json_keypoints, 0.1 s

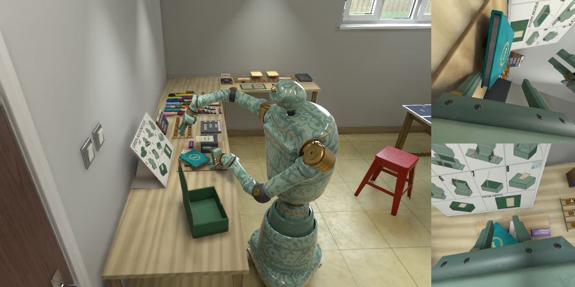R 557 -428 199, 51 -12 -85, -16 -99 4, 40. L 431 -323 65, 47 -85 -25, 12 -22 97, 85. Base. Camera 780 1081 990, -24 -83 -50, -96 28 0
{"right": {"points": [496.1, -414.1, 301.7, 562.1, -398.1, 198.2, 552.6, -457.8, 200.6]}, "left": {"points": [375.5, -221.6, 95.0, 437.6, -335.1, 115.8, 425.2, -311.8, 14.0]}, "base": [0.0, 0.0, 0.000]}

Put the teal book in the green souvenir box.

{"right": {"points": [496.2, -414.0, 301.4, 562.0, -398.0, 197.9, 552.6, -457.5, 200.3]}, "left": {"points": [376.7, -225.8, 93.8, 438.7, -339.4, 114.4, 426.2, -316.0, 12.7]}, "base": [0.0, 0.2, 0.000]}
